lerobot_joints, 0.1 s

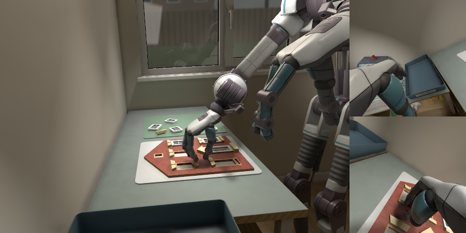R joints 45 18 -63 93 6 -85 73, 662 42 48, 1 0 -100, 98 -22 1, 18, tips 21 38 153, 30 76 154, 5 77 154. L joints 32 59 -14 103 52 -73 19, 674 484 300, 2 0 -100, -100 0 -2, 119, tips 21 13 152, 30 -130 154, 6 -130 154. Torso joints 570. Base. Camera 977 781 418, -28 -92 -26, -95 30 -5
{"right_j1.pos": 44.8, "right_j2.pos": 17.7, "right_j3.pos": -63.1, "right_j4.pos": 93.1, "right_j5.pos": 6.1, "right_j6.pos": -84.7, "right_j7.pos": 73.0, "right_grip.pos": 15, "right_thumb_x.pos": 20.9, "right_thumb_y.pos": 38.2, "right_thumb_z.pos": 153.1, "right_index_x.pos": 29.7, "right_index_y.pos": 75.7, "right_index_z.pos": 154.0, "right_middle_x.pos": 5.5, "right_middle_y.pos": 77.1, "right_middle_z.pos": 153.8, "left_j1.pos": 32.3, "left_j2.pos": 58.6, "left_j3.pos": -14.2, "left_j4.pos": 102.9, "left_j5.pos": 52.2, "left_j6.pos": -73.2, "left_j7.pos": 19.3, "left_grip.pos": 100, "left_thumb_x.pos": 21.4, "left_thumb_y.pos": 13.5, "left_thumb_z.pos": 151.9, "left_index_x.pos": 30.0, "left_index_y.pos": -129.6, "left_index_z.pos": 153.6, "left_middle_x.pos": 5.8, "left_middle_y.pos": -130.1, "left_middle_z.pos": 154.5, "t1.pos": 570.1, "forward.pos": 0.0, "left.pos": 0.0, "turn_left.pos": 0.0}

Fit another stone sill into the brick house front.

{"right_j1.pos": 44.8, "right_j2.pos": 17.6, "right_j3.pos": -63.2, "right_j4.pos": 92.6, "right_j5.pos": 6.1, "right_j6.pos": -84.4, "right_j7.pos": 72.9, "right_grip.pos": 15, "right_thumb_x.pos": 20.8, "right_thumb_y.pos": 38.6, "right_thumb_z.pos": 153.0, "right_index_x.pos": 29.7, "right_index_y.pos": 76.2, "right_index_z.pos": 154.3, "right_middle_x.pos": 5.5, "right_middle_y.pos": 77.1, "right_middle_z.pos": 154.9, "left_j1.pos": 32.5, "left_j2.pos": 58.5, "left_j3.pos": -14.3, "left_j4.pos": 102.7, "left_j5.pos": 52.1, "left_j6.pos": -73.2, "left_j7.pos": 19.2, "left_grip.pos": 100, "left_thumb_x.pos": 21.3, "left_thumb_y.pos": 13.5, "left_thumb_z.pos": 151.9, "left_index_x.pos": 30.0, "left_index_y.pos": -129.5, "left_index_z.pos": 153.6, "left_middle_x.pos": 5.8, "left_middle_y.pos": -130.1, "left_middle_z.pos": 154.5, "t1.pos": 569.7, "forward.pos": 0.0, "left.pos": -0.1, "turn_left.pos": 0.0}
